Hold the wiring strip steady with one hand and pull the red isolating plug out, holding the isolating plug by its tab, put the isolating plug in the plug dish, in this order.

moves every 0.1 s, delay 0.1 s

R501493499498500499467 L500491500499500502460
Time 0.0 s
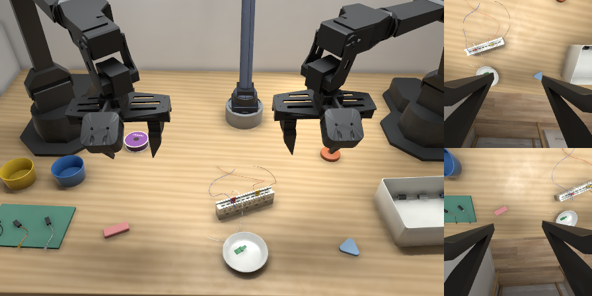C543 R463610361499600501600501499066 L541611365501600501600499498066

R505496499500504498500 L496493501497504503460
R511500500503509496500 L490495502495509505460
R521506500506517494500 L482499504492517507460
R530511500509524492500 L473502507489525509466
R536514500511530490500 L468504509487530511500
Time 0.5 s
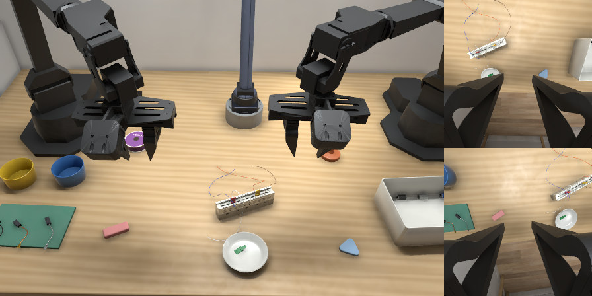C543 R467613362502600506599499487033 L538613365498600497599501486034

R539516500512532489500 L466504510485532512500
R538517500513532488500 L466503509485532513500
R537519499513532488500 L467503508485532514500
R536520498513533488500 L468504507485532514500
R534524499513533489500 L469506506486532514500
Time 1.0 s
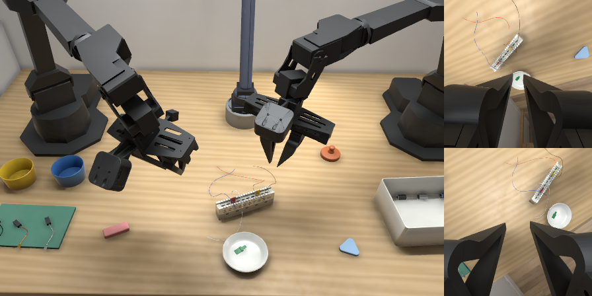C543 R481622363521596519582494444033 L525622369482597486582507443014

R532528500514533490500 L471509506486532514500
R529530500514533490500 L473511505486532514500
R525530500513531490500 L477512502487529513500
R519527499511528491500 L481511500489525512500
R513521499508522493500 L486508499492518510500
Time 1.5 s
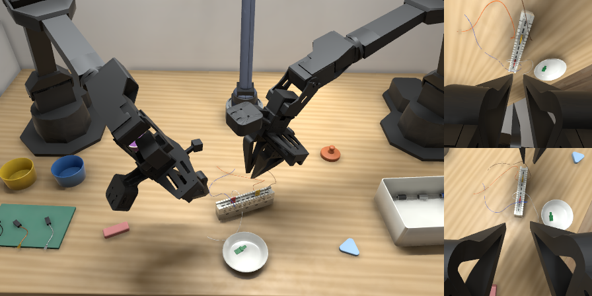C543 R493634363542588523549500413033 L514631371460590483546503411014

R508513499505515495500 L492506497495511507500
R505506499503509497500 L495503497497506505500
hold
L498497498
hold
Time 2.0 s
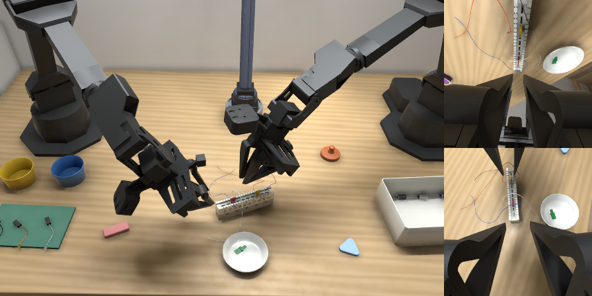C543 R495639364549584521534504406033 L512634371452586484532501405014

hold
R502502501 L497497497
R504509506500500498500 L494499497499499501500
R508516508500499498500 L490502496498499501500
R512521509500498498500 L487501496
R514522507500498498500 L485501497497501503500
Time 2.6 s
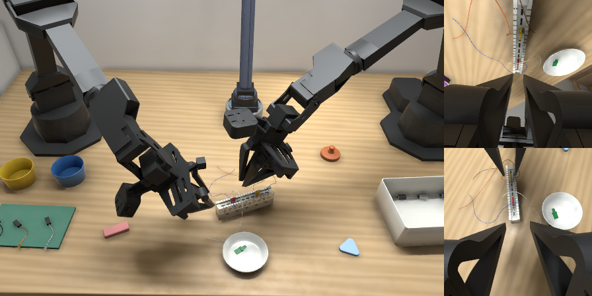C543 R496642364550584521533504406033 L511636371453587484533501406014

R513521506500498498500 L487500498497501503500
R512517504 L489499498
R510513504 L491497498497500502500
R508507503 L493495498
hold
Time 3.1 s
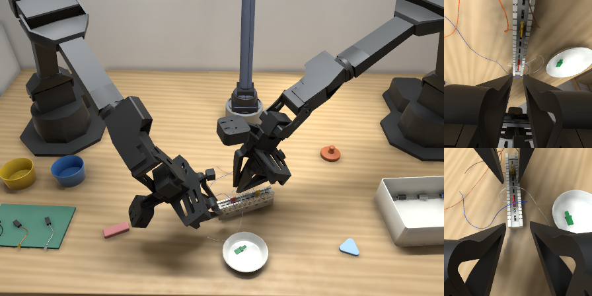C543 R500651367550583523536504407033 L509640370453586483532499405014

R504499501
hold
R503497500500499499467
R503493500499500498500 L494496499
R502487501498500497500 L493503500499500502500
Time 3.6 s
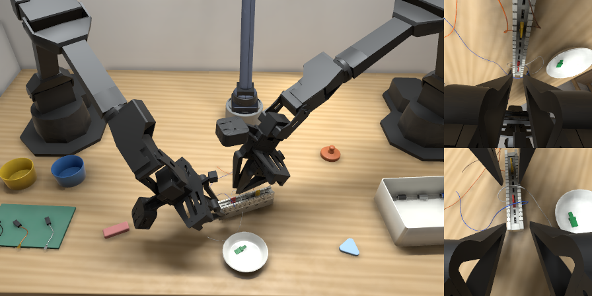C543 R501653367550583523536504407028 L509641370453587482533498405014

R502484501497500497500 L493509500
L494511500
R501489500498500499500 L495509500
R498499501499499501500 L496506500
R497503501 L496502501
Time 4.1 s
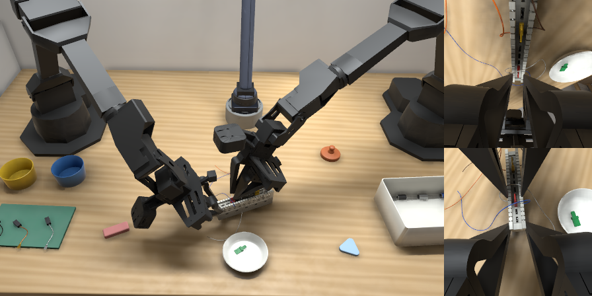C543 R500653368550583523536504407019 L507645370453586482533498406014

R497504501500499502500
hold
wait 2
L497496500
R496506502 L495493498499500502500
R495507502 L493490496499500503486
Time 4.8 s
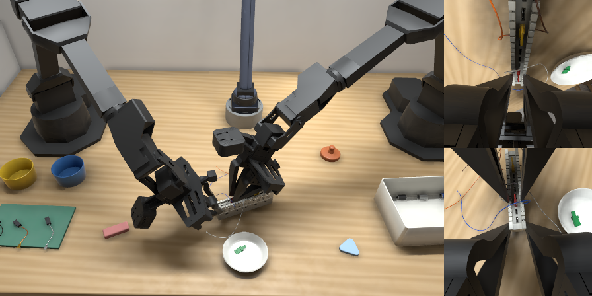C543 R500653368550583523536504407019 L507647370453586482533498406014

hold
R495508502
hold
L494488496498500503500
L493479495498499504500
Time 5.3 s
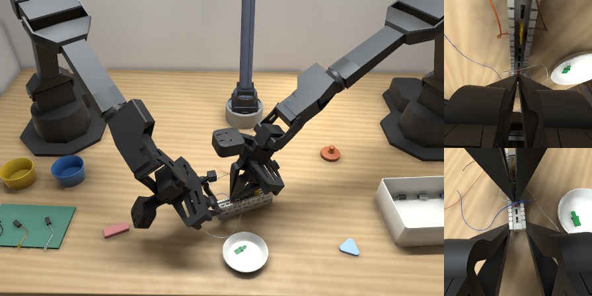C543 R500653368550583523536504407019 L507647370453586482533498406000

L493470494497499506500
L492466494
L492464494496500506500
L493462494
L494461495496500506500
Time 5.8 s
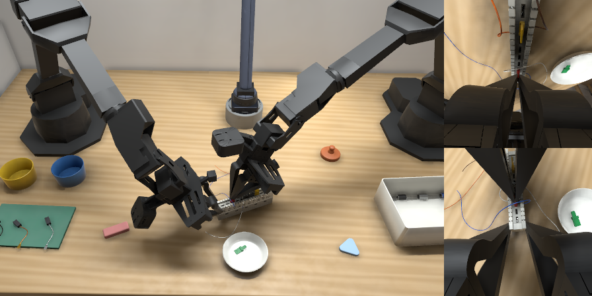C543 R500653368550583523536504407019 L507646370453586482533498406000

L494457495497500506500
L495453495
L495457496497500505500
hold
hold
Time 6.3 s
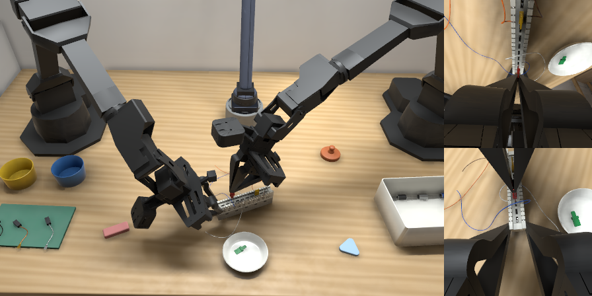C543 R500653368550583523536504407019 L506641370452586481533498406000

hold
R499500500499500500510 L497468497499500504500
R502493498498500498509 L500462496501500503500
R505488496 L505458486504500502500
L509459472506500502500
